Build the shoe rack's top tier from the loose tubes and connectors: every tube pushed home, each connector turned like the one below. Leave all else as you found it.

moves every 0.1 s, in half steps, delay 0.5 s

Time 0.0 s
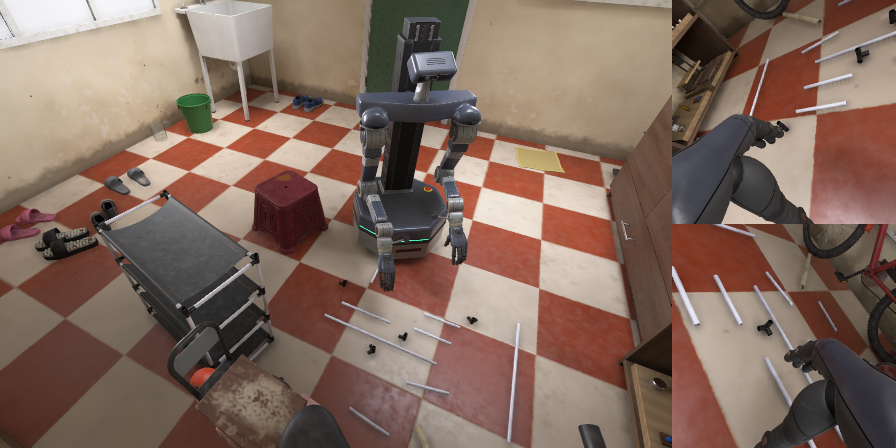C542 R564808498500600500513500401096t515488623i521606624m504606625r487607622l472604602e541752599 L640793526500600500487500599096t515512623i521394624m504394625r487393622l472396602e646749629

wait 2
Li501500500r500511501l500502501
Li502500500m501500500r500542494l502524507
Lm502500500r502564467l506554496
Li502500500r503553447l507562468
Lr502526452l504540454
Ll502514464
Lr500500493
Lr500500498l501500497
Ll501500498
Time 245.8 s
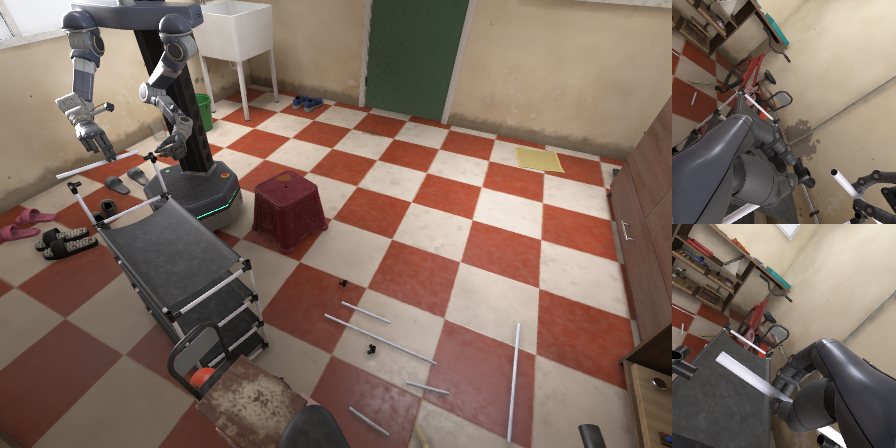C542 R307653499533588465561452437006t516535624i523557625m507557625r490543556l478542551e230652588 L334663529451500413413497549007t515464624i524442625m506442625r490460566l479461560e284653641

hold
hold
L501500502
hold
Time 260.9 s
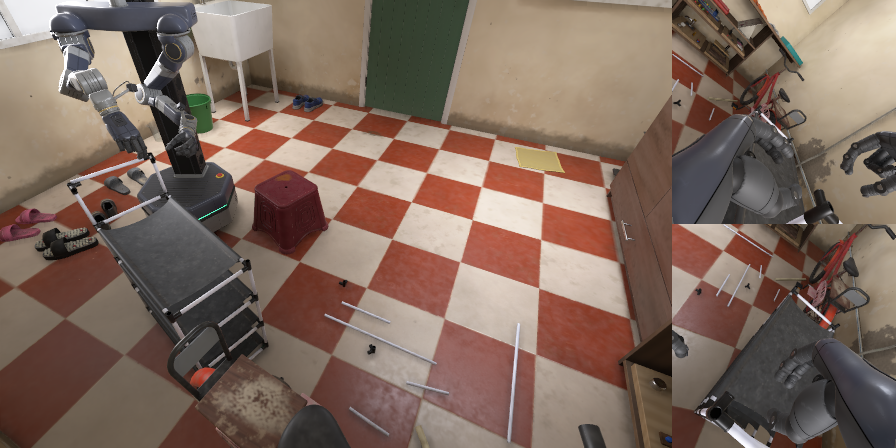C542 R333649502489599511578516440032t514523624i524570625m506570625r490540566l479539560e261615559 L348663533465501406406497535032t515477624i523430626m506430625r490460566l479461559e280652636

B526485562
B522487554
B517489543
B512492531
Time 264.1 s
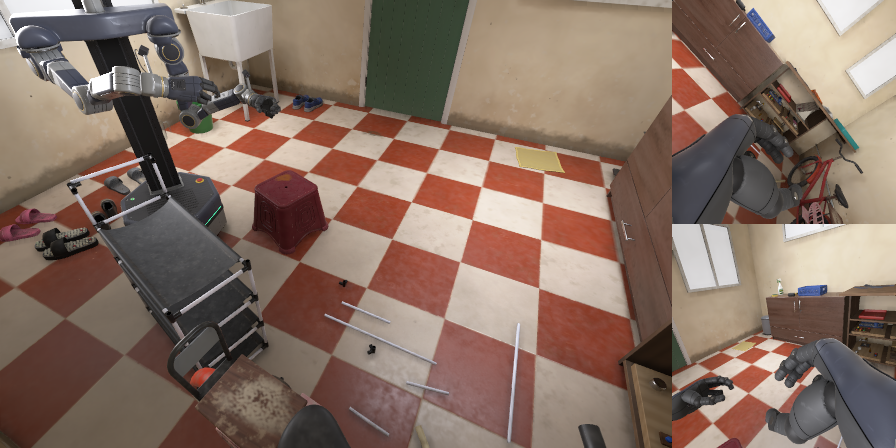C542 R396605525532561572594468485034t515522624i524571625m506571625r490540566l479539560e294613528 L430641578511502401401498489034t515478624i524429626m506429625r490460566l479461559e328674632

R476426473528500473500 L460490473525516492500
R476426473526500474500 L460490473525516493500e528492519
R473426472526500474500 L458490472525516493500e532490519
R469428468528500473500 L458490472525514492500e535490516
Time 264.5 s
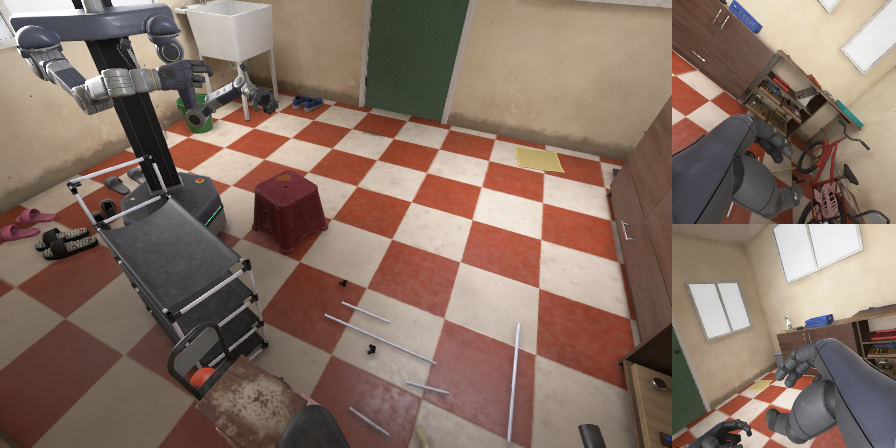C542 R394588523541538583587455477034t515522624i524571625m506571625r490540566l479539560e294612528 L426639575502519402400503499034t515478624i524429626m506429625r490460566l479461559e333674634

R463432464528502473500 L459490470525514492500
R459436459526502474500 L460490472525516493500
R455440456526500474500 L460490472525516493500
R452442453528500473500 L460490472524514494500
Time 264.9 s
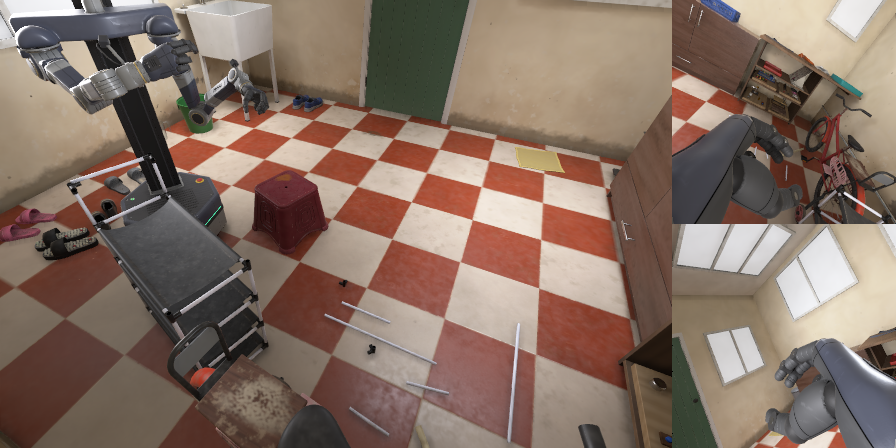C542 R390571517546511588576445467034t515522624i524571625m506571625r490540566l479539560e294611528 L417638569492537408401507511034t515478624i524429626m506429625r490460566l479461559e338672637

R448444450528500473500 L458490472524514494500
R448446448526502474500 L458490472525516492500
R448452448526502474500 L457492471525516492500
R450464450526500474500 L459492470525514493500e569460494
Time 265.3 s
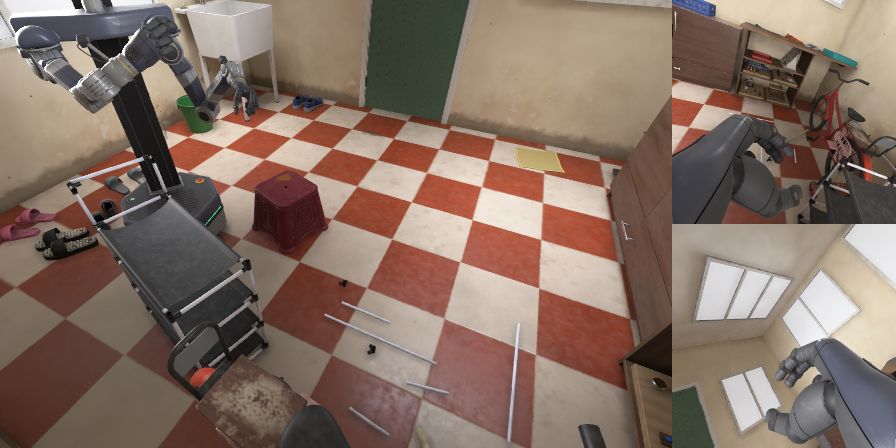C542 R384557510547488587566439456034t515522624i524571625m506571625r490540566l479539560e295610528 L410637564486553416403509522034t515478624i524429626m506429625r490460566l479461559e346670640

R451486451521502482500e492510492 L459490470525516493500e574452490
R451508451512506493500 L459490470525516492500e575444487
R450536450502510506500 L457492471525516493500e570444476
R450556450497512514500 L457492471525514493500e562444463
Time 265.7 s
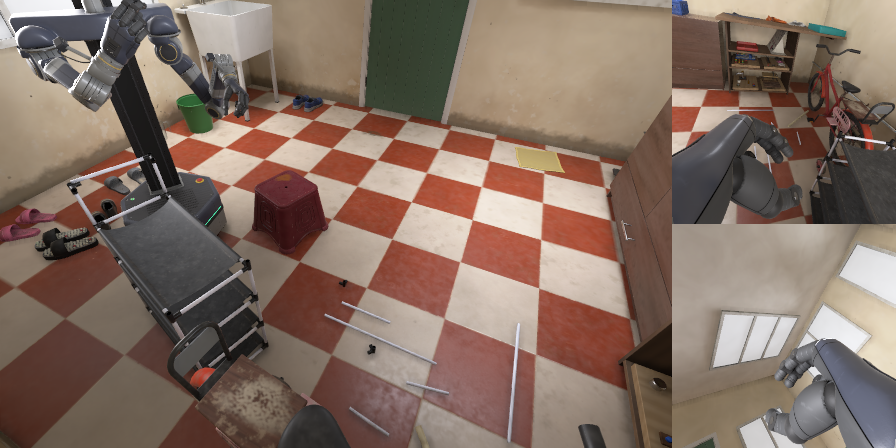C542 R374543499542461582553437443034t515522624i524571625m506571625r490540566l479539560e295608528 L401636558480568430407508535034t515478624i524429626m506429625r490460566l479461559e358665641

R450572450494512518500 L456492469525514493500e556444452
R453580451494512518500 L457494471525516493500e549444446
R453582451494512518500 L457492471523516492500e541444443
R454580452494512518500 L456492469523516492500e539434444
